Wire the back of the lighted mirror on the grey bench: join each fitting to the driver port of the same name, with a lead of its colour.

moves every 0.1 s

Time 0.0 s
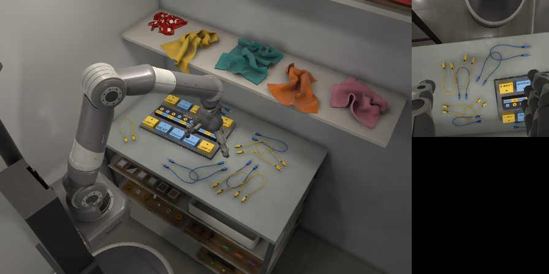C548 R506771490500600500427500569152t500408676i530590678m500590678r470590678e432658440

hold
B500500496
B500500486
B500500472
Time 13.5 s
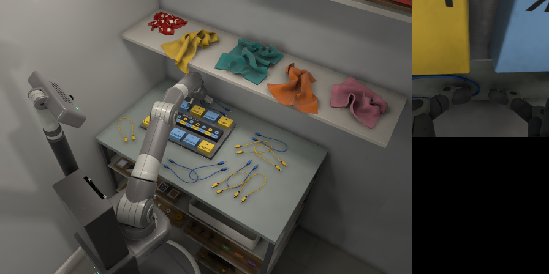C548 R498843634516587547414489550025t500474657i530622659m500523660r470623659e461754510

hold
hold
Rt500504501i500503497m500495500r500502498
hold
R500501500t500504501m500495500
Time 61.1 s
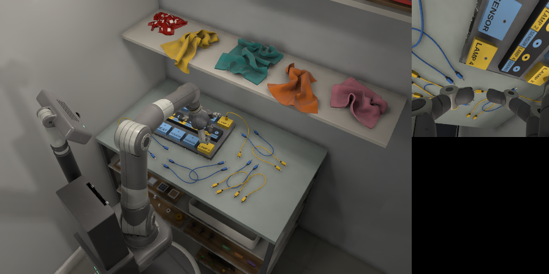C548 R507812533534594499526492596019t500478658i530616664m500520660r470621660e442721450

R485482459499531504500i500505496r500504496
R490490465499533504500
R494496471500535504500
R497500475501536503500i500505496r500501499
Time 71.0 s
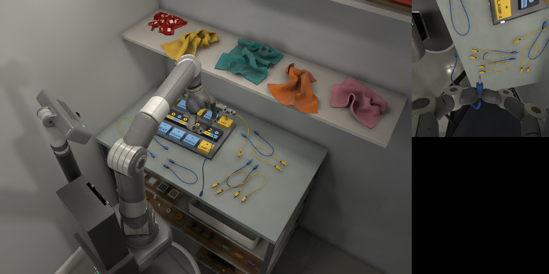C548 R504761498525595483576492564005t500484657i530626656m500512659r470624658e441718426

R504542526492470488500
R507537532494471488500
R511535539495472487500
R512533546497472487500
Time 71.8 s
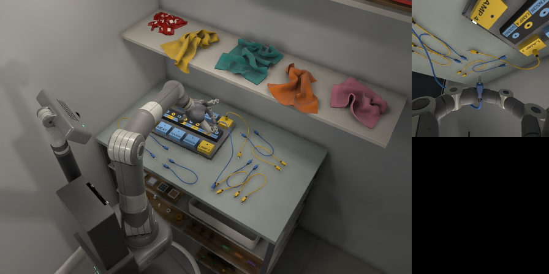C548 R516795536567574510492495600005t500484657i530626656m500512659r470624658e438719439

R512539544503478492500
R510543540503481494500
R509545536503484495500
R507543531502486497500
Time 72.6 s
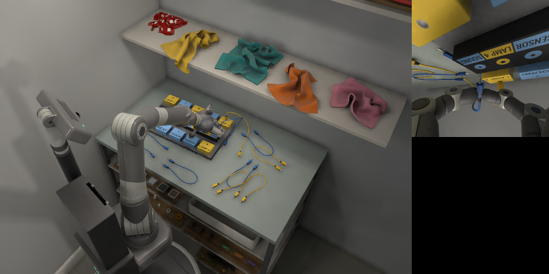C548 R522826563566564539453495588005t500484657i530626656m500512659r470624658e436726465

hold
hold
hold
hold
hold
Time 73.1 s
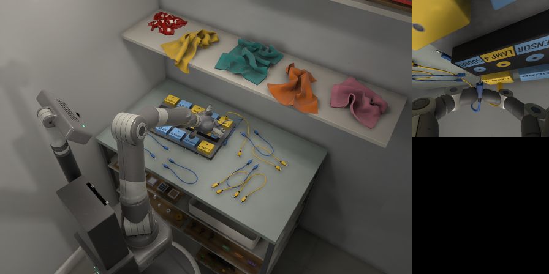C548 R522827563566564540452495588005t500484657i530626656m500512659r470624658e436726465

R501503501t500507496i500502498m500489494r500502498
R501506501
R500507500
R500506499i500502498
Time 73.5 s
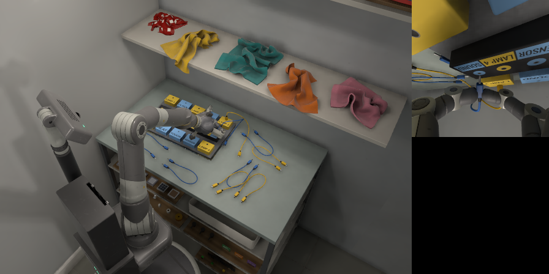C548 R522829563566564540452495588005t500484657i530626655m500512659r470624658e435727467

R500504500
Rt500505498m500491496
R498499499
R496499497
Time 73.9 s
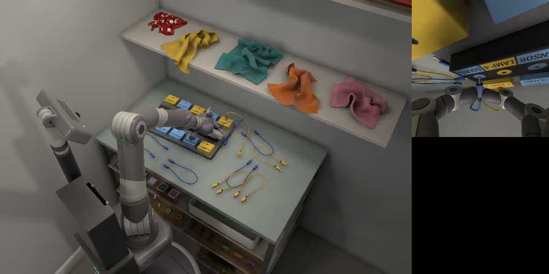C548 R522830563566564540452495588005t500484658i530627654m500512660r470624658e435727467

R495499497
R495500497
R495500497i500502498
R494500497
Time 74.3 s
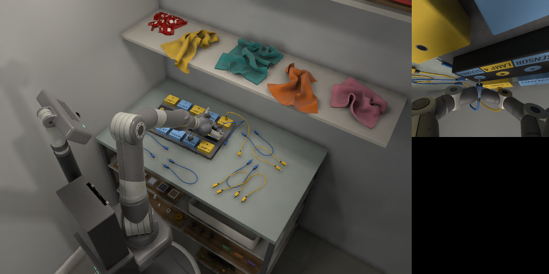C548 R520830562566564540452495588004t500484658i530628654m500511659r470624658e435726466

R494500497
R495500498
R497502499
R499504499
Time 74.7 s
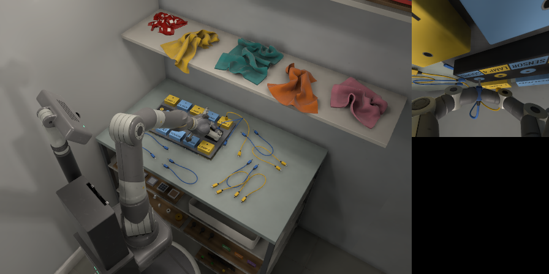C548 R518830561566564540452495588004t500484658i530629653m500511659r470624658e434726465

R500505500
R500504500
R500503500
hold
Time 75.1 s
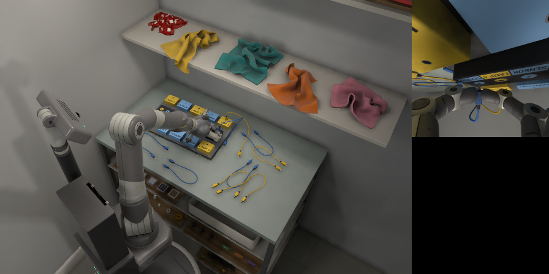C548 R518831561566564540452495588004t500484658i530629653m500511659r470624658e434726466

hold
hold
R500496500i500498502
R500493500
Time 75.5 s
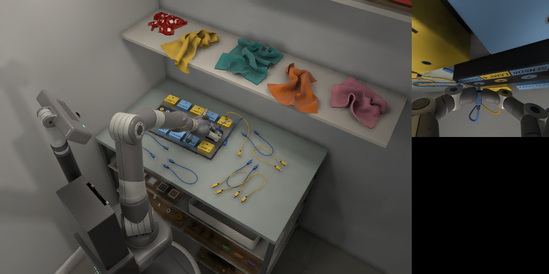C548 R518831561566564540452495588004t500484658i530629653m500511659r470624658e434726465

R500494500
Ri500498501
hold
hold
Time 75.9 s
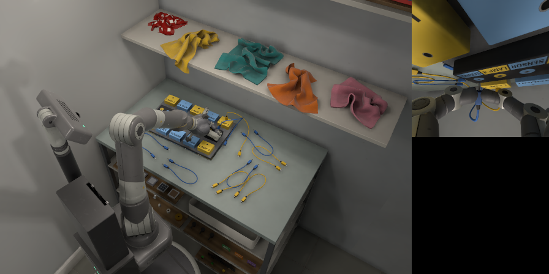C548 R518830561566564540452495588004t500484658i530626656m500511659r470624658e434726464

R501501500i500499502
R502503500i500498502
R502505500i500498502
R500506500i500501499
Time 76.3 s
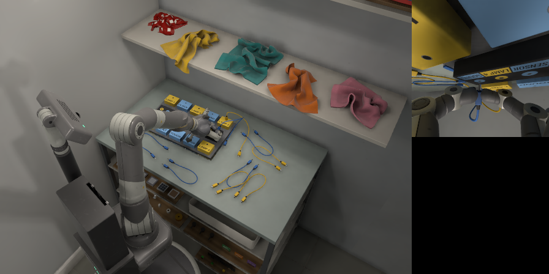C548 R518831561566564539453495588004t500484658i530624657m500511659r470624658e434726465

Ri500501499
hold
R499501499
R497503498
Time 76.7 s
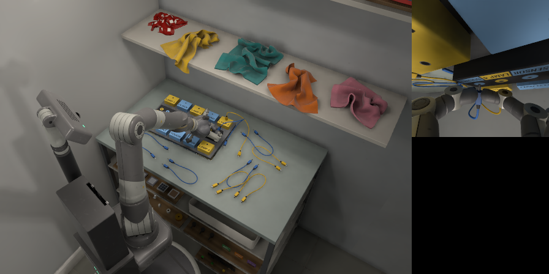C548 R518832561566564540453494588004t500484658i530625656m500511659r470624658e434726466

R497503498
R496503498499499500500i500498502
R496503498
R496503499m500495497
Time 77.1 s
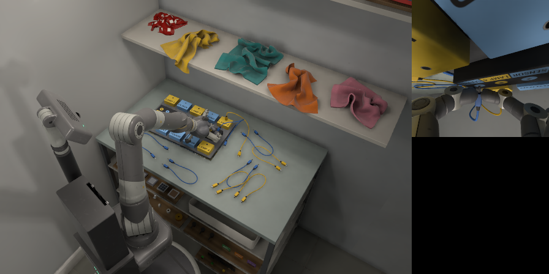C548 R517832560566564539454493588004t500484658i530625657m500511659r470624658e434726466

R496504499
R497505499
R498506500m500494497
R498506500
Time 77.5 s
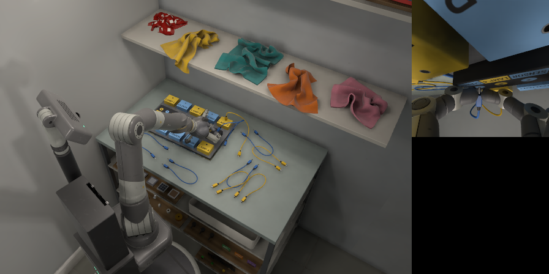C548 R517833560565564540454491589004t500484658i530625657m500511660r470624658e434726466

hold
Ri500501499
hold
R498505500i500500501
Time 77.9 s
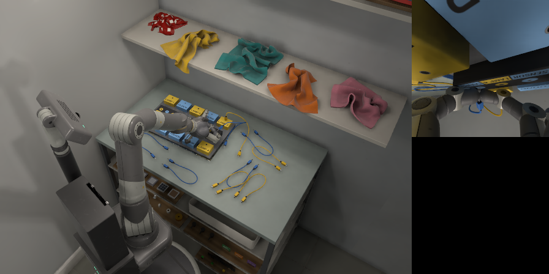C548 R517833560565565540454491589000t500487656i530626655m500507658r470624658e434726466

Ri500498502
Ri500498502
Ri500501498
Ri500502498
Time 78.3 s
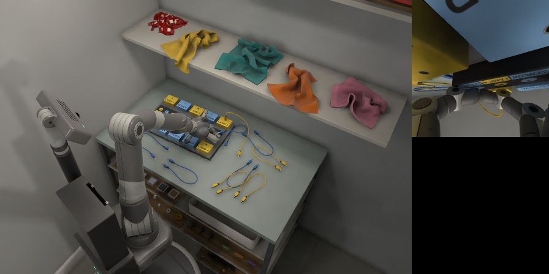C548 R516833560565565541454491588000t500487656i530626655m500507658r470624658e434726466

hold
Ri500502498
Ri500502498
Ri500502498
hold
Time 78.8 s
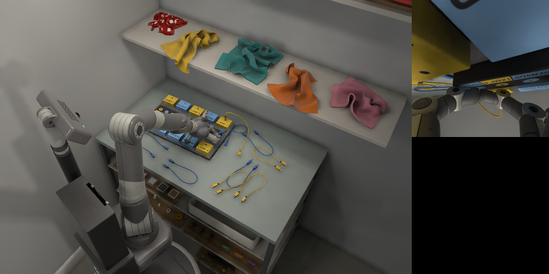C548 R516833560565565540454491588000t500488656i530628653m500507658r470624658e434726466

Ri500502498
R499501500497498499500t500490502i500498502m500512502r500502498
R499496499496498502500t500490503i500497503m500513502
R500493499495498506500t500491502i500496504m500511502
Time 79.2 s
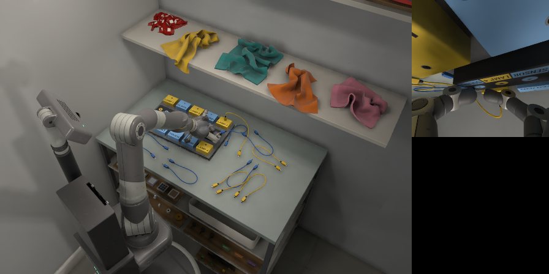C548 R516833560562568539453493588013t500481657i530628654m500517659r470623658e435726464

R502493500495498509500i500495504
R503494501496498510500
R504495501496498511500i500499501
R504495501496498511500
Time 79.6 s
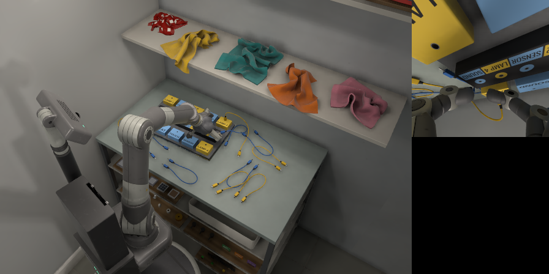C548 R517831560552578536453491588019t500478658i530624657m500520660r470623658e442725460

R505496501495498513500
R506498501494497515500
R507499502494496517500
R508500502494496517500
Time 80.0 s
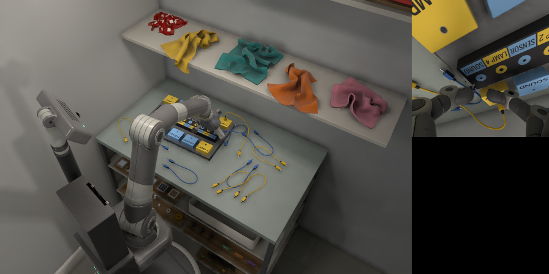C548 R519829560529591530451487586019t500478658i530625657m500520660r470623658e452726461

R508500502493495518500
R510501502492494520500
R512502502491493522500
R512502502490493523500
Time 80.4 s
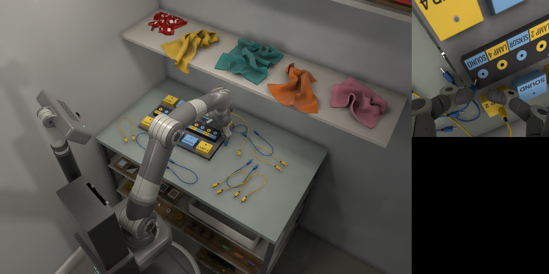C548 R523830561497598520448481583019t500478658i530625657m500520660r470623658e467733469

R511503502490494521500
R510503501491494519500
R510503501491494517500e541544525
R509504501491496515500
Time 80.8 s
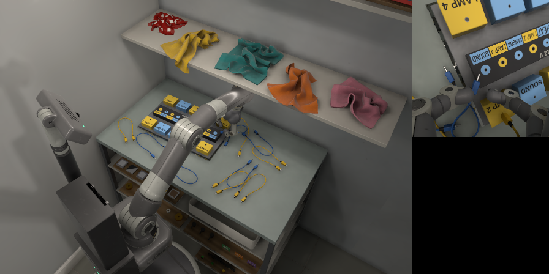C548 R526830562469595506446477581019t500478658i530625657m500520660r470623658e484750480

R508504500492497513500
R503503500495498508500
hold
hold
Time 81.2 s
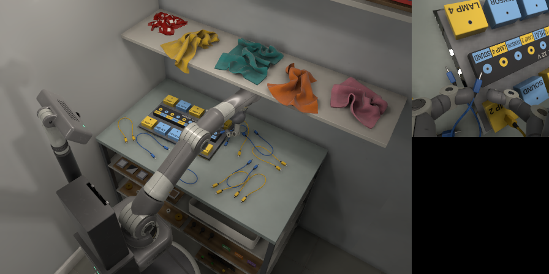C548 R527831562459591501447475581019t500478658i530625657m500520660r470623658e492762486

hold
hold
R501500500
R501501499501501500500
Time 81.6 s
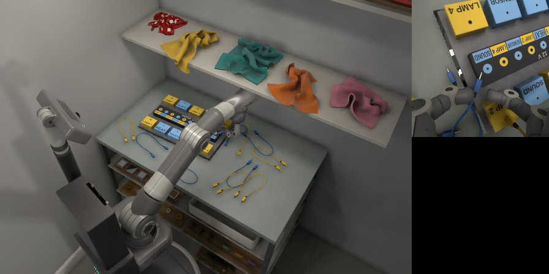C548 R527831562459591501447476581019t500478658i530625657m500520660r470623658e492762486

R500506497502502501500
R498508497502502501500
R497509498502501501500
R498508499
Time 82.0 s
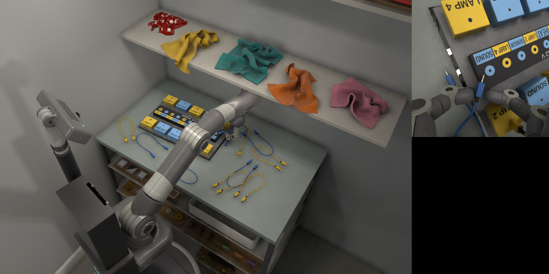C548 R526834561458591504449473582019t500478658i530625657m500520660r470623658e492760483

hold
R500501500
hold
hold
Rt500505500m500495500r500501499
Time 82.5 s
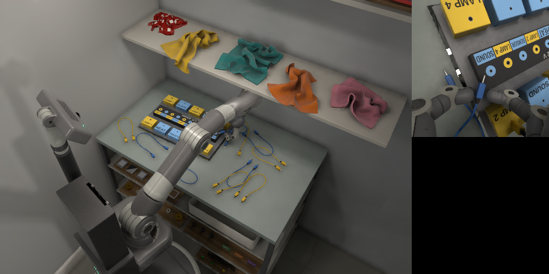C548 R526835561458591504449472582019t500478658i530625657m500520660r470623658e492760483

hold
Rt500505500m500495500
Rt500504500m500495500r500502498
Rm500495500
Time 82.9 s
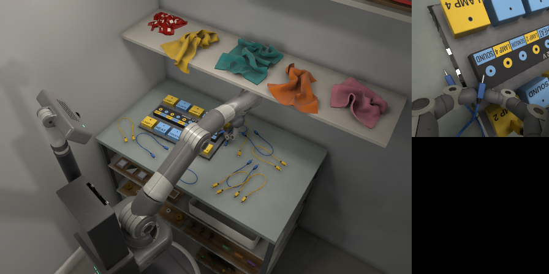C548 R526835561458591504449472582009t500483658i530625657m500515660r470622659e492760483

Rt500502498i500499501m500495497r500501499
Rt500506495i500496504m500489493r500498501
Rt500510493i500492507m500483489r500494504
Ri500491507r500493506
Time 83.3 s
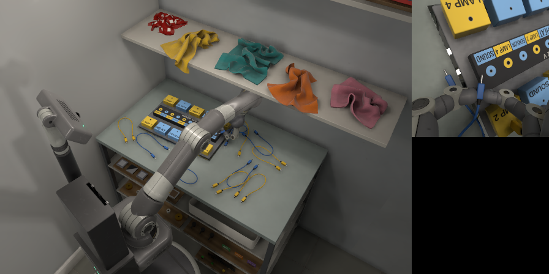C548 R526835561458591504449473582005t500484657i530619662m500512658r470614666e492760483

Rt500510495i500492506m500484492r500495504
Rt500510495i500492506r500497502
Ri500492505r500497502
Ri500492505m500484491r500497502
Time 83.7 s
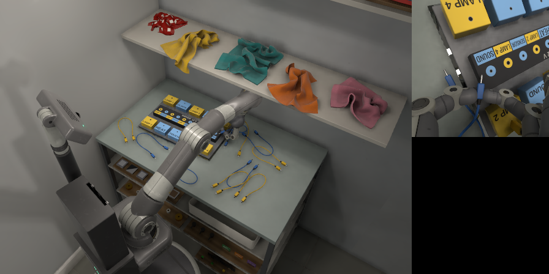C548 R526835561458591504449473582005t500484657i530611668m500512659r470610669e492760483

Ri500494504r500497502
Ri500493504r500497502
hold
Ri500497502
Ri500510494r500505496
